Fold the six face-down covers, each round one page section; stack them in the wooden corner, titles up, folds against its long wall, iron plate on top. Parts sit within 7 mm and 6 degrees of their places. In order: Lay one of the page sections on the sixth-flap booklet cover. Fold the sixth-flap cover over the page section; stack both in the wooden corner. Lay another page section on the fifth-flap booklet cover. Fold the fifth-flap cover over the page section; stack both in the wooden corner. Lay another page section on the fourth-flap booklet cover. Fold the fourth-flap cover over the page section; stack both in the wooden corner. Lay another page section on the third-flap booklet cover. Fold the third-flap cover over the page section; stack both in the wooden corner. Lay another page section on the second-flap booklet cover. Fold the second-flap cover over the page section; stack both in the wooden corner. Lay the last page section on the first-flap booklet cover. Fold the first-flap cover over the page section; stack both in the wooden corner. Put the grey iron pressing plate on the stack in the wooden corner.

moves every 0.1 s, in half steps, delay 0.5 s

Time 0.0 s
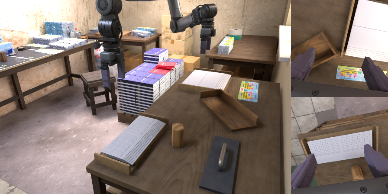C525 R466587473500600500547500588094e440452502 L584584576500600500547500588094e555558657

hold
R503502501
R510506507501496497500
R522514514503492492500
R536522526503488488500
R549530537505482482500
R563536548507476477500
R577538560507472473500
R591538575508470468500
R599534589507468462500e512542484
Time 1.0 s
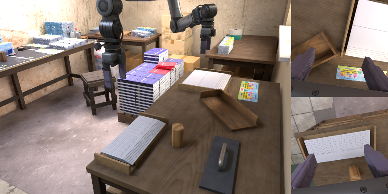C525 R468588474503600501544498590094e440453502 L584584576500600500547500588094e555558657

R607528601505466456500
R612520612500462452500
R610512617497460449500
R597502614490462449500
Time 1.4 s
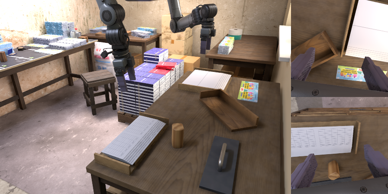C525 R482596484519598508526487596094e441460499 L584584576500600500547500588094e555558657

R578498605482464455500
R562496595478466460500
R555494587474470461500
R548490582468474464500e499564512
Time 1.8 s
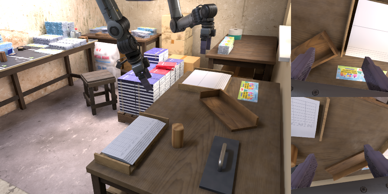C525 R505602507545587520495481598094e443472496 L584584576500600500547500588094e555558657

R542486578467476466500e493564519
R536484570465482470500
R535480563463486471500
R530480557462490473500
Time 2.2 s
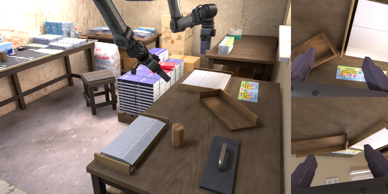C525 R524602530566570527463499593094e445486495 L584584576500600500547500588094e555558657

R524478548462494478500e482558534
R518478540461496482500e478552538
R512478532461498487500e479548540
R508480523461502491500e479544542
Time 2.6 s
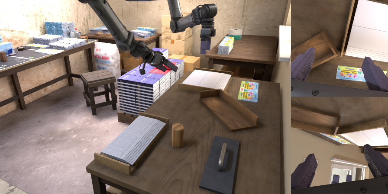C525 R532600546577559525452528583094e444500499 L584584576500600500547500588094e555558657

R504482518463504495500e479542542
R499484513464504499500e479538542
R494488507467506504500e478532543
R489492505470506507500e479526542
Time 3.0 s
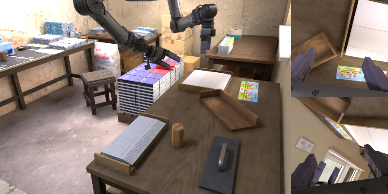C525 R539595559586549513455562564094e441513506 L584584576500600500547500588094e555558657

R488492503473506508500e481524541
R487494499475506509500e482522539
R487498499478504510500e482516534
R485498500483502510500e483512532
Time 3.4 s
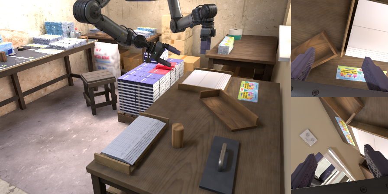C525 R540590563588547497459580544094e436522515 L584584576500600500547500588094e555558657

R486498498484504509500
R488500497488504508500
R491500500493502508500
R493500499494500505500
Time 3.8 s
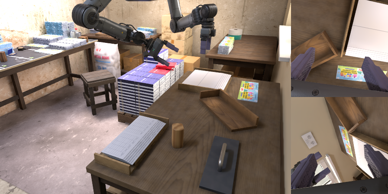C525 R537589563585550483456585529094e432527524 L584584576500600500547500588094e555558657

hold
hold
hold
hold
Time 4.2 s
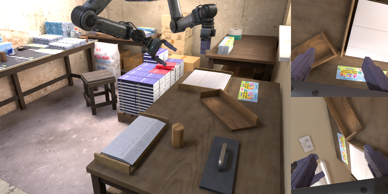C525 R534588563581553475451585520094e429529530 L584584576500600500547500588094e555558657

L498504501498502501500
L497512499496504500500
L495520498490506498500
L490528498488510497500e484508527
L487536499483514497500e479510536
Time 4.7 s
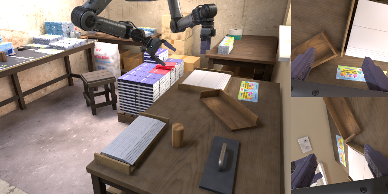C525 R533589563580554473449584517094e429530531 L584584576500600500547500588094e555558657

L487540499480516494500e469512543
L485544505478518490500e459512551
L484546509476520485500e455512560
L485544515476520480500e451508566
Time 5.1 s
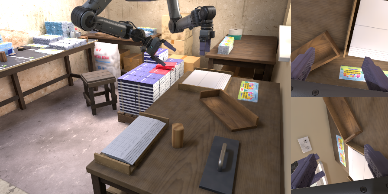C525 R533588563580554473449584517094e429530531 L583588576501600495550504586094e553559659

L484540523478520475500e446504570
L483536532480522470500e441498575
L484530542484520465500e439492580
L487520554488518459500e439486580
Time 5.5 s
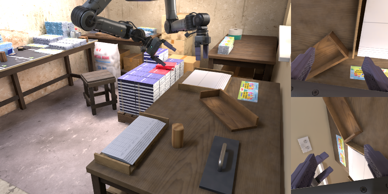C525 R533588563580554473449584517094e429529531 L580597576505598479562514578094e546561668

L489512564493518455500e438478582
L488504576498518452500e440472582
L487498589508518448500e440464582
L483494604518520448500e443456583
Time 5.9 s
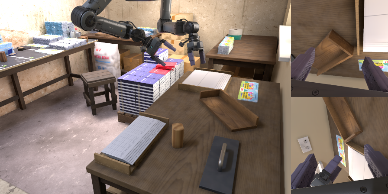C525 R533589563580554473449584517094e429529531 L576605582519590462576511564094e534562683

L479490615527520448500e447446583
L478484617532520449500e454442578
L476474612535520451500e459440571
L477466605539520454500e464442562
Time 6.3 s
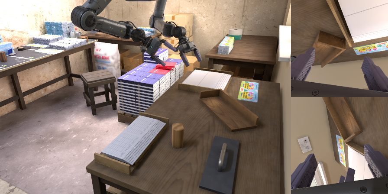C525 R533589563580554473449584517094e429529531 L574607595540580455583489554094e520558701

L479462595538516459500e472444554
L480462582535514465500e478448545
L480466568533514470500e484454538
L483474556530512478500e490462531
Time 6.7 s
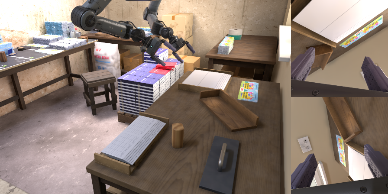C525 R533589563580554473449584517094e429529531 L568604623564566461577444531094e509546719

L487484543524510485500e493470523
L492492530517508490500e496480515
L494498516510506493500
L498500505
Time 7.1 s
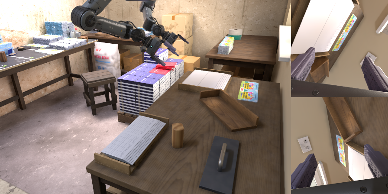C525 R533588563580554473449584517094e429529531 L563596643577555469559419503094e502533732

hold
L500500500
hold
hold
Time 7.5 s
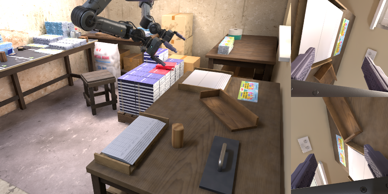C525 R533589563580554473449584517094e429529531 L561593652581552472549414484094e501526738

B500497499
B500490498
B500481497
B500473496
B501467495
B501460494
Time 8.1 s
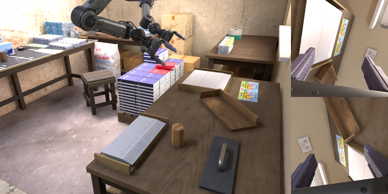C525 R533588563580554473449584517094e429529531 L560593652581551472548414484094e501526738

B500453493
B500448491
B501443490
B501439490
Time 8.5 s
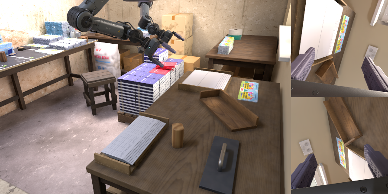C525 R529589556579554472449584518094e424530525 L557593645581551471548414483094e499526732

B500436490
B500433490
B500431489
B501431489
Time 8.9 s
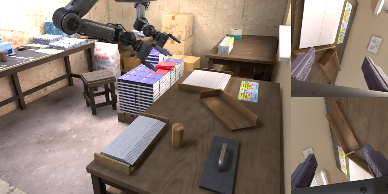C525 R518589538579554471449584519094e413530509 L548593626580551469548414482094e492526714

B501431489
B500432489
B500434489
B500436489
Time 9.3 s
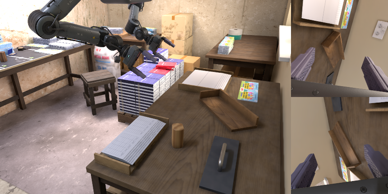C525 R502589512578554468450584521094e396529486 L535593599579551467547414481094e481526689

B500439490
B501444491
B501449492
B500455493
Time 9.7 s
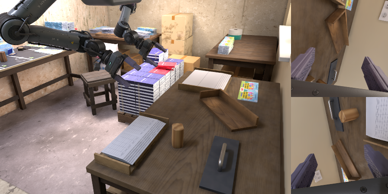C525 R483588485577554466451584522094e376529463 L519593571578551464547414479094e469526663

B500462494
B500468495
B501475496
B501483497
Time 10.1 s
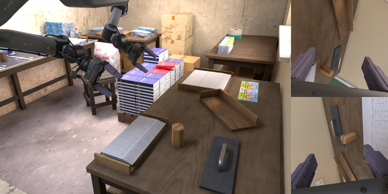C525 R466588461576554463451584524094e359529443 L504593546577551462546414478094e457526639

B500491498
hold
hold
hold
